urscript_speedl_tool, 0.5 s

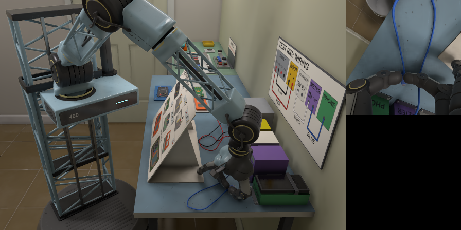R 185 675 711, -4 99 15, -58 -15 80, 1, tips 0 -14 157, 30 109 169, 0 10 158, -30 111 168. Base. Camera 683, 0 49 87, 100 -1 0

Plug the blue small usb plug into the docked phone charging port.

speedl(in_tool([-0.002, 0.005, -0.005, -0.05, -0.01, 0.00]), a=5)
rq_move(247)
set_thumb([0.000, -0.006, 0.001])
set_index([0.000, 0.025, -0.017])
set_middle([0.000, 0.007, 0.003])
set_ring([0.000, 0.026, -0.020])
set_base([0.000, 0.000, 0.000])
